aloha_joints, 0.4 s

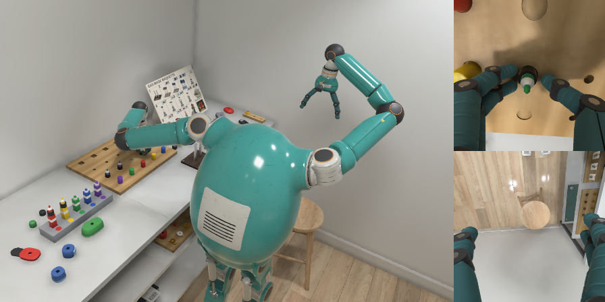R joints 116 51 -51 99 119 -115 -6, 361 -89 1233, 0 0 -100, 0 100 0, 126, tips 0 -75 146, 12 74 147, -12 74 147. L joints -30 60 41 90 -109 89 67, 141 683 819, 0 -1 -100, -6 100 -1, 29, tips 0 23 145, 12 -23 147, -12 -23 147. Torso joints 474. Base. Camera -1047 -434 1896, 74 39 -55, 52 -85 9
[-0.529, 1.044, 0.717, 1.579, -1.902, 1.558, 1.163, 0.23, 0.000, 0.023, 0.145, 0.012, -0.023, 0.147, -0.012, -0.023, 0.147, 2.019, 0.897, -0.899, 1.727, 2.076, -2.015, -0.097, 1.00, 0.000, -0.075, 0.146, 0.012, 0.074, 0.147, -0.012, 0.074, 0.147, 0.474, 0.000, 0.000, 0.000]

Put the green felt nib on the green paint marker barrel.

[-0.531, 1.041, 0.716, 1.583, -1.904, 1.556, 1.166, 0.14, 0.000, 0.018, 0.145, 0.012, -0.017, 0.147, -0.012, -0.018, 0.147, 2.019, 0.897, -0.899, 1.728, 2.076, -2.015, -0.097, 1.00, 0.000, -0.075, 0.146, 0.012, 0.074, 0.147, -0.012, 0.074, 0.147, 0.474, 0.000, 0.000, 0.000]
